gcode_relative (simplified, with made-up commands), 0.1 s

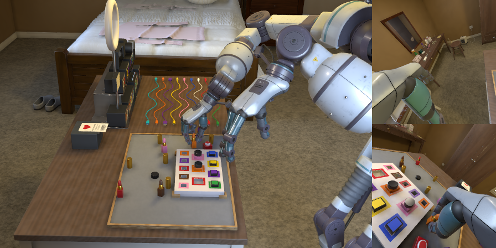R 599 -401 60, 0 0 -100, 99 -11 0, 3, tips 21 41 153, 24 75 155, 8 54 89. L 749 257 431, 0 0 -100, -94 -34 0, 119, tips 22 14 152, 30 -130 154, 6 -130 154. Camera 1245 1068 962, -34 -82 -46, -93 38 2

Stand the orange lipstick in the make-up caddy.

T1 G91 G1 X9.5 Y7.2 Z7.9 A-0.1 B-0.2 C-3.5 S0.0
T1 M100 (middle) 0.0 -0.3 -0.9
